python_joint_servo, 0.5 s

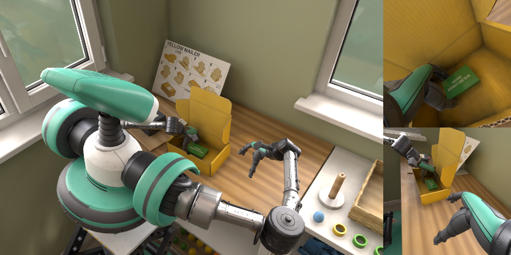R joints 66 72 -67 100 118 -60 -24, 451 -232 938, -31 29 -90, 68 73 0, 96, tips 15 -12 123, 24 105 124, 7 106 125, -10 40 66, -22 39 60. L joints 45 35 -63 110 17 -81 66, 483 69 820, 0 -1 -100, -100 -3 0, 56, tips 15 -10 125, 24 -82 126, 6 -80 125, -10 -42 56, -22 -42 51. Torso joints 265. Base. Camera -333 -578 1886, 58 46 -67, 61 -79 -1
right.servo_j([1.147, 1.264, -1.168, 1.743, 2.063, -1.055, -0.418])
right.gripper.move(0.096)
right.move_thumb(0.015, -0.012, 0.123)
right.move_index(0.024, 0.105, 0.124)
right.move_middle(0.007, 0.106, 0.125)
right.move_ring(-0.010, 0.040, 0.066)
right.move_little(-0.022, 0.039, 0.060)
left.servo_j([0.782, 0.604, -1.100, 1.927, 0.294, -1.408, 1.146])
left.gripper.move(0.056)
left.move_thumb(0.015, -0.010, 0.125)
left.move_index(0.024, -0.082, 0.126)
left.move_middle(0.006, -0.080, 0.125)
left.move_ring(-0.010, -0.042, 0.056)
left.move_little(-0.022, -0.042, 0.051)
torso.move(0.265)
base.move(0.000, 0.000, 0.000)

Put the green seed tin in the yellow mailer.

right.move_little(-0.021, 0.039, 0.060)
left.servo_j([0.781, 0.604, -1.101, 1.926, 0.295, -1.407, 1.145])
left.gripper.move(0.074)
left.move_thumb(0.015, -0.003, 0.124)
left.move_index(0.024, -0.091, 0.126)
left.move_middle(0.006, -0.090, 0.125)
left.move_ring(-0.010, -0.041, 0.062)
left.move_little(-0.021, -0.040, 0.056)
